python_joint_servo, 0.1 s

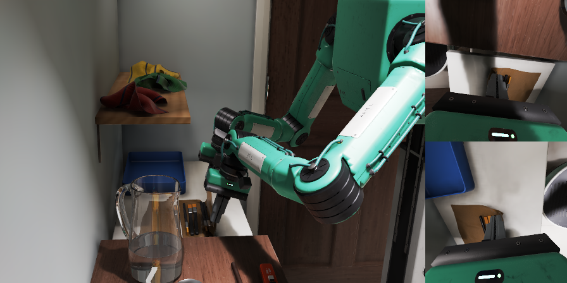R joints 14 23 -37 112 17 -95 -49, 505 -156 66, 29 0 -96, -96 0 -29, 2. L joints 49 29 -83 107 35 -84 -11, 506 71 66, 30 0 -96, 96 0 30, 2. Torso joints 728. Base. Camera 639 1175 618, -10 -95 -30, -99 10 2
right.servo_j([0.248, 0.405, -0.645, 1.957, 0.290, -1.665, -0.849])
right.gripper.move(0.002)
left.servo_j([0.860, 0.506, -1.453, 1.874, 0.614, -1.462, -0.198])
left.gripper.move(0.002)
torso.move(0.728)
base.move(0.000, 0.000, 0.000)

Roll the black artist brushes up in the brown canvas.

right.servo_j([0.201, 0.426, -0.659, 2.000, 0.241, -1.623, -0.826])
right.gripper.move(0.003)
left.servo_j([0.835, 0.516, -1.479, 1.918, 0.536, -1.465, -0.151])
left.gripper.move(0.003)
